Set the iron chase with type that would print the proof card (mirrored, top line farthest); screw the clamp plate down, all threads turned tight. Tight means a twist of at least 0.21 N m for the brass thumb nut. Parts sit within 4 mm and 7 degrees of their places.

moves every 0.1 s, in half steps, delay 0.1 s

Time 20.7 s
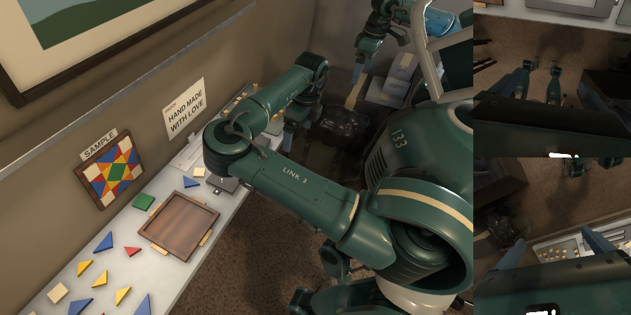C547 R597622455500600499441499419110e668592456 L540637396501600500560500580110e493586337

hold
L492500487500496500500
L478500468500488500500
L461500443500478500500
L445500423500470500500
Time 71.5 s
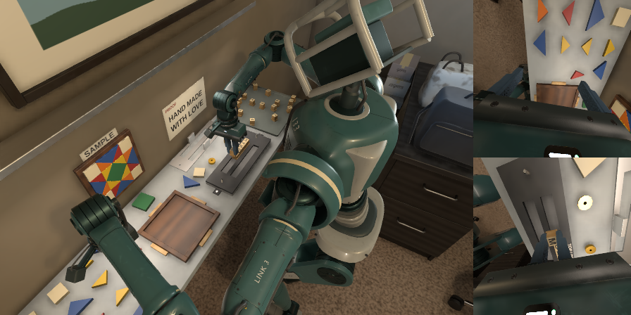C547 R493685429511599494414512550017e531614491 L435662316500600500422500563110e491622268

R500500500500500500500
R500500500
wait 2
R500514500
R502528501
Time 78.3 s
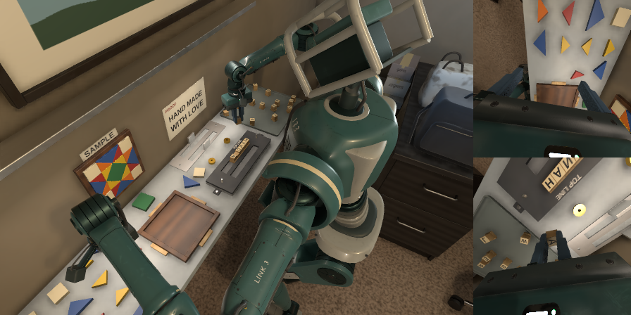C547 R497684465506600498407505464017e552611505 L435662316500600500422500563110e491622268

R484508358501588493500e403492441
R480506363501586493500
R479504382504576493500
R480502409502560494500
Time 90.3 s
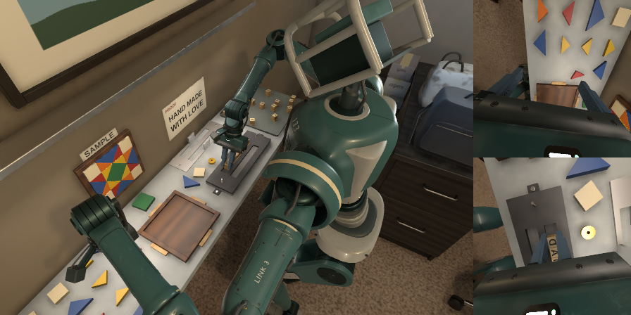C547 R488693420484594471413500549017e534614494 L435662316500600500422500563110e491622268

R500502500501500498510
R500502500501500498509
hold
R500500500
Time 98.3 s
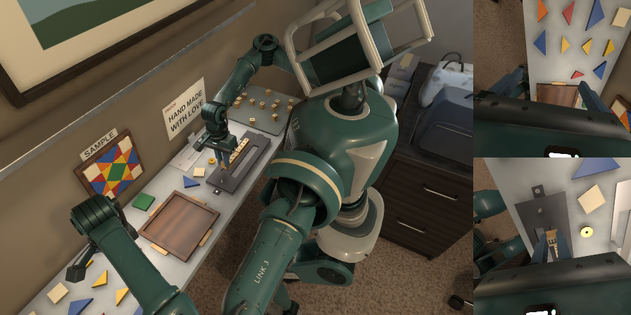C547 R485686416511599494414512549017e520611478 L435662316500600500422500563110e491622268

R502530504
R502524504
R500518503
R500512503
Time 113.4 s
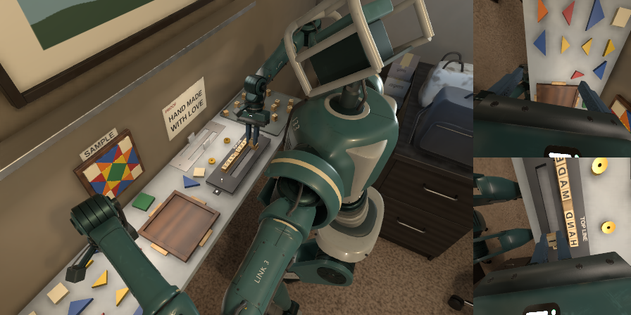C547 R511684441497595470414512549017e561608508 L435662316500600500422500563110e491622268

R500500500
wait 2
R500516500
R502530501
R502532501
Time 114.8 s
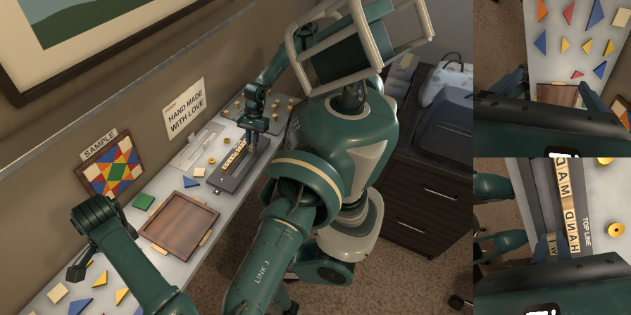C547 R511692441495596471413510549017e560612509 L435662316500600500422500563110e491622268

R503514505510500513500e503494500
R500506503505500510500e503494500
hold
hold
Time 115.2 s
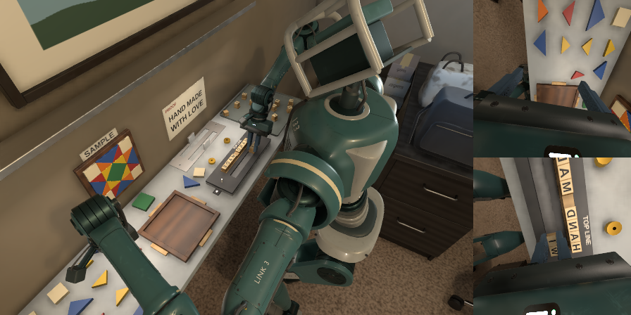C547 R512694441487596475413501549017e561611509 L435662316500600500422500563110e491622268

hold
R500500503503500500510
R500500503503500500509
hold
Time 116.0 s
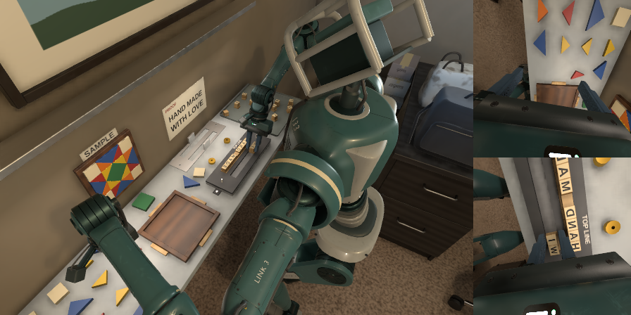C547 R512693442487596476413501549026e561610509 L435662316500600500422500563110e491622268

R515462523498526493500
R528472550497554485500
R544484574497578479500
R554494591497594476500e612510514
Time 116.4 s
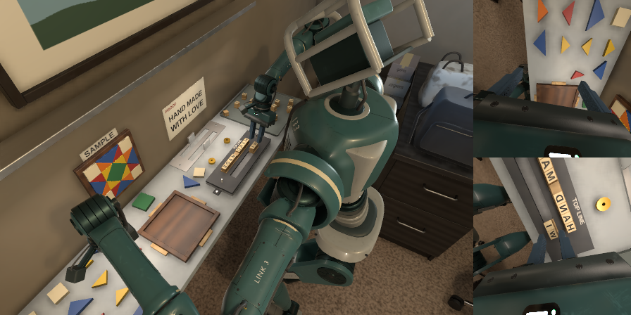C547 R516686449488597478430508571026e569608511 L435662316500600500422500563110e491622268

R560500599497602476500e621526506
R561502602499606476500e623542500
R562504606501606477500e615544488
R562504606503606479500e606540480
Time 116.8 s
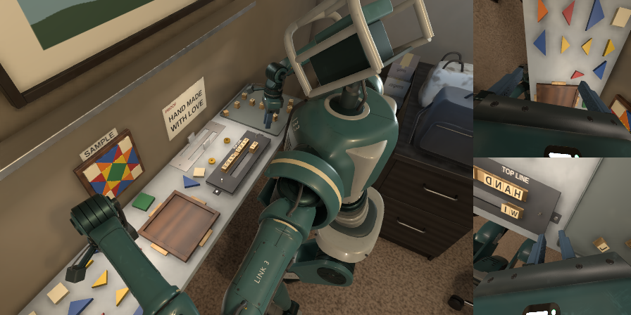C547 R530686472492598485509516598026e601616511 L435662316500600500422500563110e491622268

R562502603503606481500e596538474
R562502606503608481500
R562504606503608484500
R564504604505608485500
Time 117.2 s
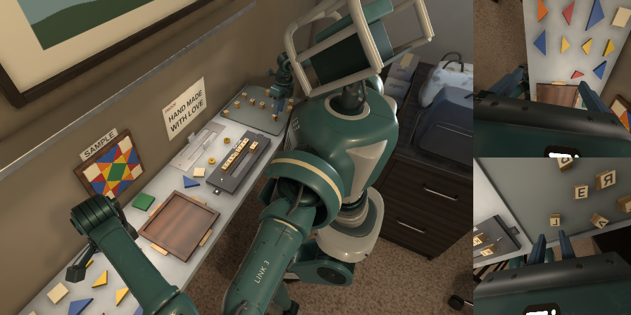C547 R542686491495599490571511569026e616622507 L435662316500600500422500563110e491622268

R564506604506608487500e551534468
R561508602506606490500e542528473
R551512588506592492500e527516481
R543514570508574494500e516508487
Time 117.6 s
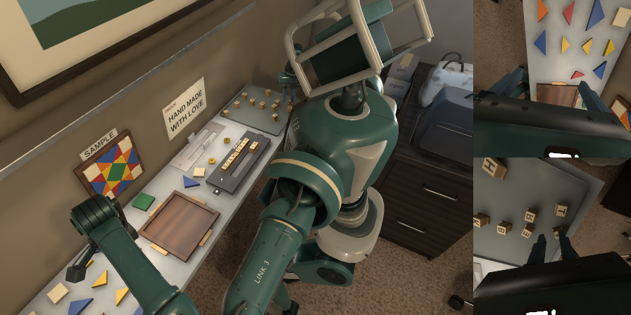C547 R555687512498600496600502499026e628629500 L435662316500600500422500563110e491622268

R528510547507548495500
R515506529504528498500
R507504514
R502502504501504498500
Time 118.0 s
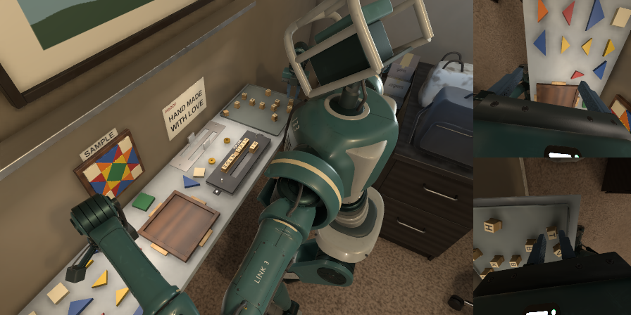C547 R560689521500600500594500467026e631630498 L435662316500600500422500563110e491622268

hold
R500500500500500500500
R500500500
hold
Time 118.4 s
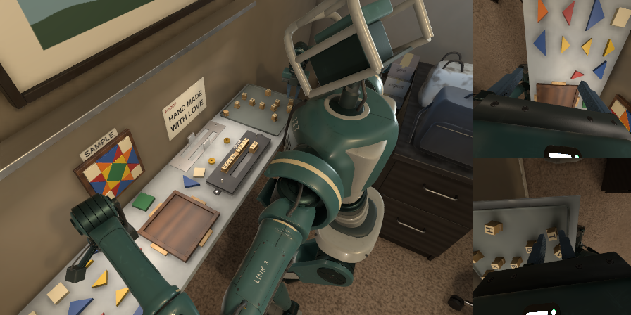C547 R560690521500600500594500467026e631630498 L435662316500600500422500563110e491622268

hold
R497508495
R497514492
R497518495
R498520499
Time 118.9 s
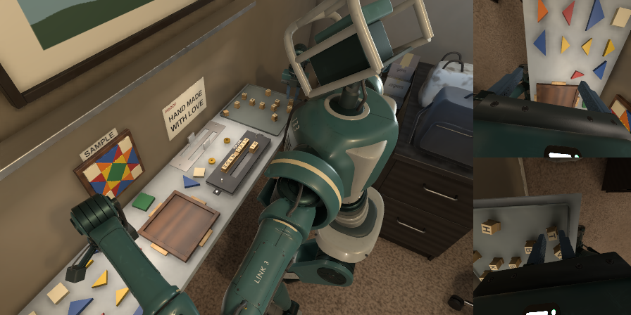C547 R559692520500600500594500467026e630630498 L435662316500600500422500563110e491622268

R500520500
R500518500
R500514500
R500510500500500500483
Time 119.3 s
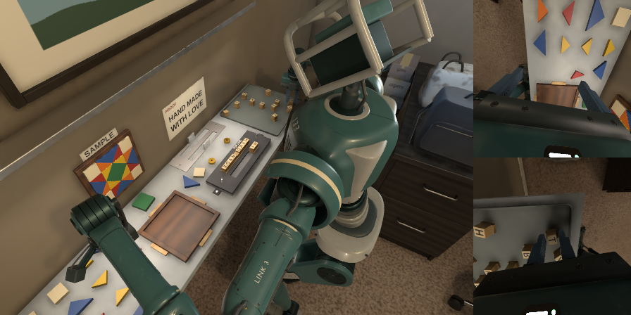C547 R559696520500600500594500467026e630629498 L435662316500600500422500563110e491622268

R500506500
hold
hold
hold
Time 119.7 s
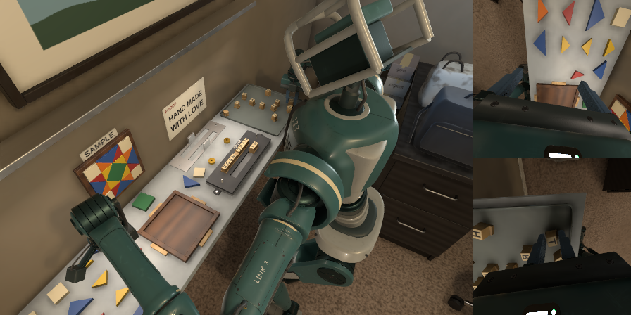C547 R559697520500600500594500467026e630629499 L435662316500600500422500563110e491622268

hold
hold
hold
R500498500
R500488500
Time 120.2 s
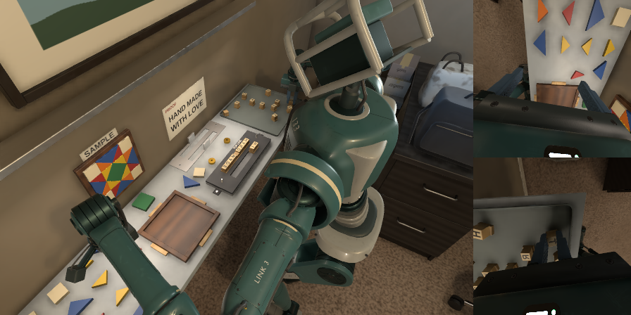C547 R559697520500600500594500467017e630629498 L435662316500600500422500563110e491622268

R500478500
R500464500
R498454496500496500500
R488452480498474499500
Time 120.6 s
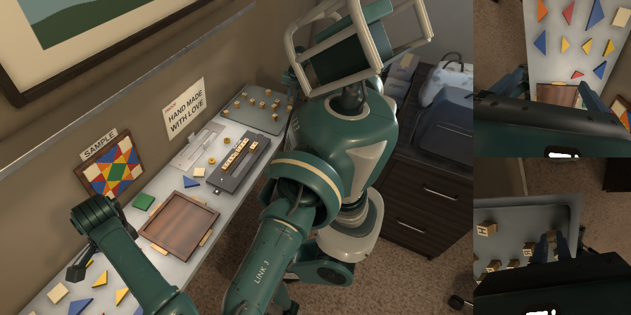C547 R559692520500600500594500467017e630629498 L435662316500600500422500563110e491622268

R476458461498448496500
R459472434498422496500
R445488411497404497500
R436500396494396498500
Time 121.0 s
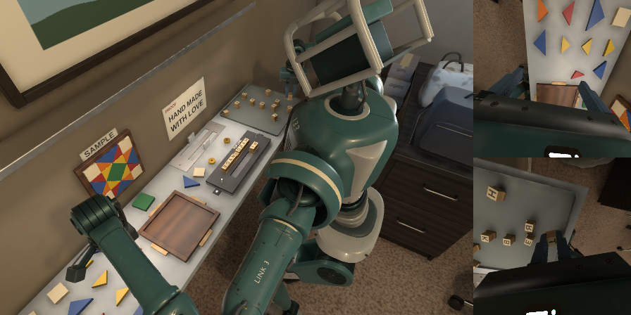C547 R554683512502600500600498502017e627627500 L435662316500600500422500563110e491622268

R433504390494392498500
R433504390494390498500e401454539
R433504390491390498500
R433504390490392499500
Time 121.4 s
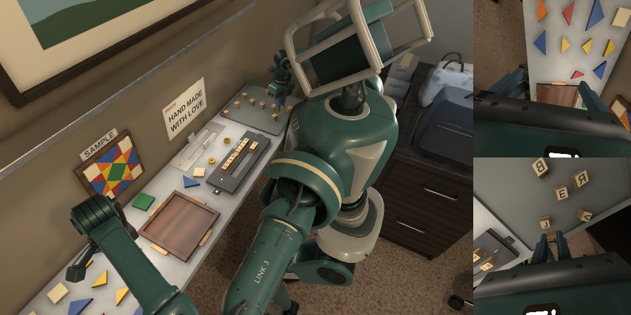C547 R540684489505600498568498573017e610619509 L435662316500600500422500563110e491622268

R434506389490392499500
R432504389489390501500
R432504389487390500500e350474485
R433504388486390501500e353482469
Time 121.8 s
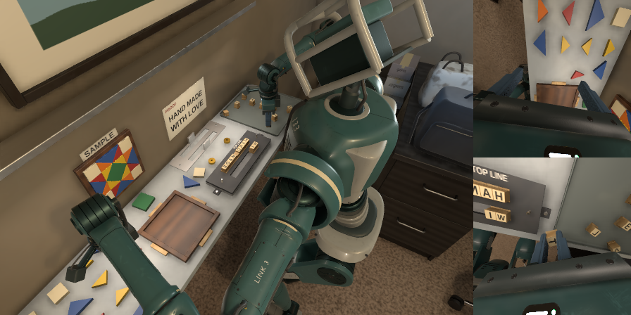C547 R527684466508600497494504600017e580611512 L435662316499600500422500563110e491622268

R435504392487394502500e363492457
R444502405487408502500
R454500424489428504500
R469500450492456503500
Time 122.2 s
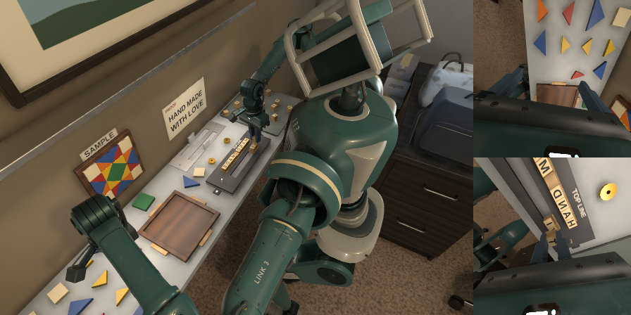C547 R514685444511599495427512567017e551609504 L435662316500600500422500563110e491623268

R482500472496478502500
R492500488
R495500496
hold
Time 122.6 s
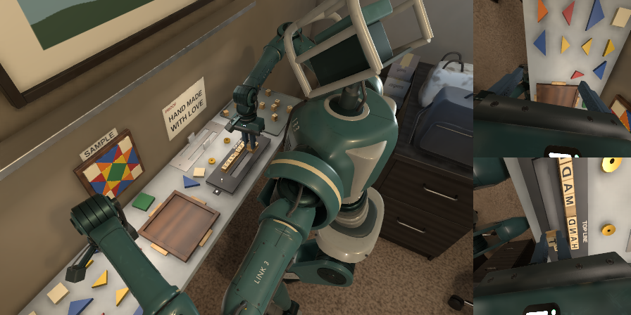C547 R509685437511599494414513549017e543610500 L435662316500600500422500563110e491623268

hold
hold
R502514501
R500528503
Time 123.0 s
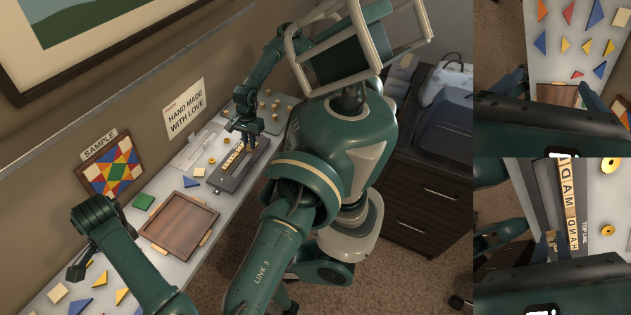C547 R509685437511599494414512549017e543610500 L435662316500600500422500563110e491623268

R500532503
R500526503
R502518501
R500512500
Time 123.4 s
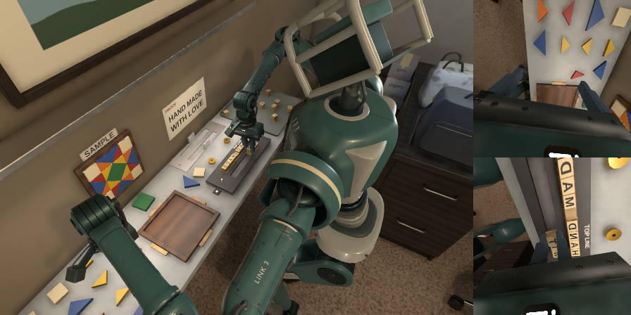C547 R509691437511599494414513549017e542613500 L435662316500600500422500563110e491623268

R497506500
R495502503499500502500
R499504504502500507500
R502508504507500511500
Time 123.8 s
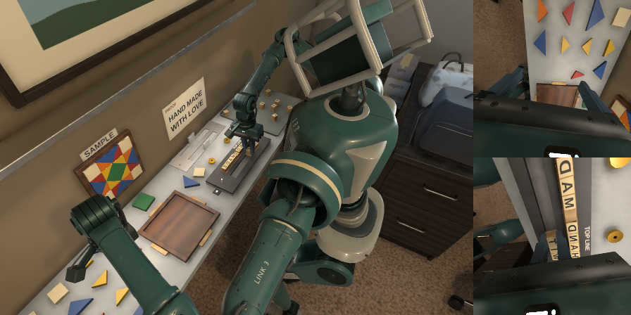C547 R509693437509599494414511549017e542614500 L435662316500600500422500563110e491623268

R502510504510500513500
R502508504508500515500e498490496
hold
hold
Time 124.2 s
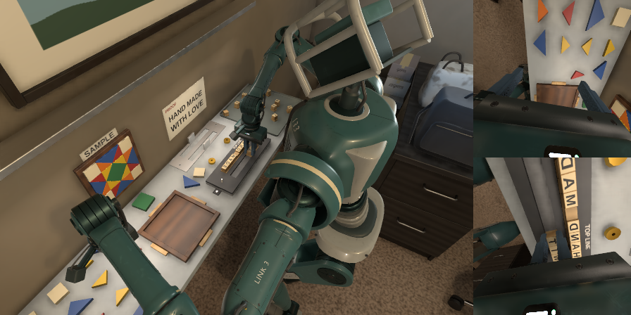C547 R510694438500600499413501549017e542613500 L435662316499600500422500563110e491622268

hold
R500502500502500501510
R500502500502500501509
hold
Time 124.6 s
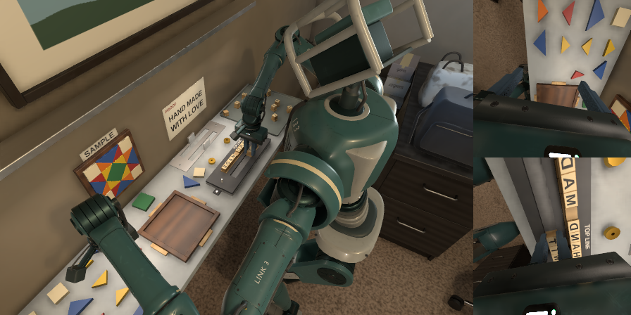C547 R510695438500600499413500550022e542613500 L435662316500600500422500563110e491622268

hold
R500488500
R502468501
R504458517
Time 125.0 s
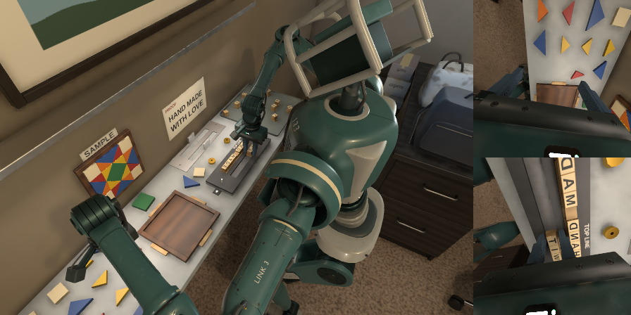C547 R509693438500600500413500549026e542613500 L435662316500600500422500563110e491623268

R511462543500504500500
R518474578500508500500
R524488607500510500500
R528496624501512498500e620506541
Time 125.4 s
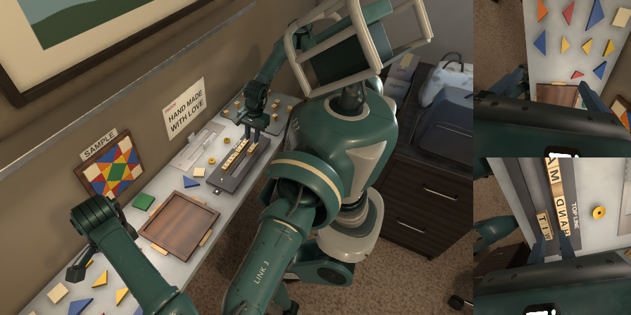C547 R513686453500600499416500554026e560610508 L435662316500600500422500563110e491623268

R530500631501512498500e622508530
R530502631501512498500e615514519
R532502632501510498500e607520510
R532502632501510498500e595518502
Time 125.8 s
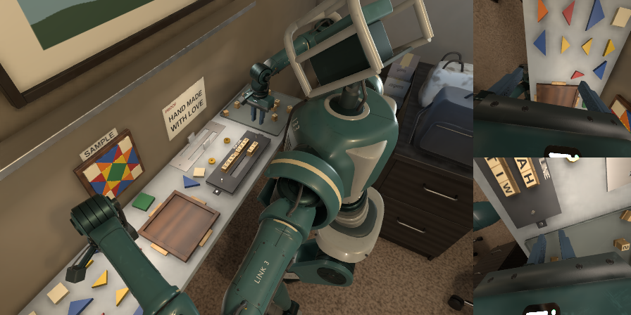C547 R519686477500600499420501560026e579611512 L435662316500600500422500563110e491622268

R532502632501512498500
R529500632503512500500
R529502632503512500500
R530504631502512501500
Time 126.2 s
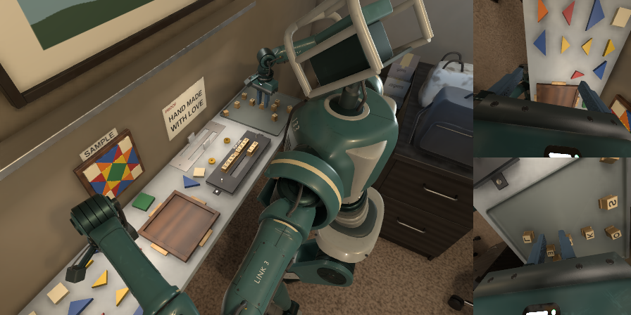C547 R526686509500600499426501567026e599617512 L435662316500600500422500563110e491622268

R529504630500512500500
R527508620501510498500
R522512600503508500500e494494500
R514512573503506500500e490494502
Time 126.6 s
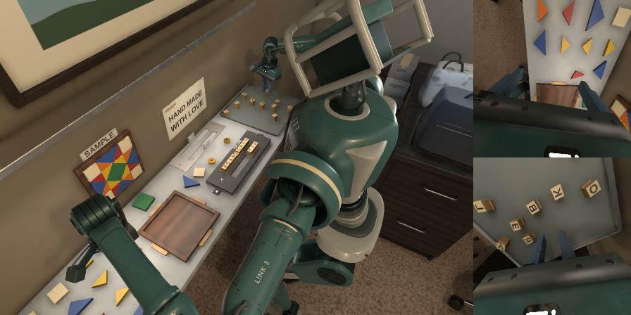C547 R533688534500600499431501573026e602618511 L435662316500600500422500563110e491622268

R506508545503504500500
R502506523
R499502510
hold
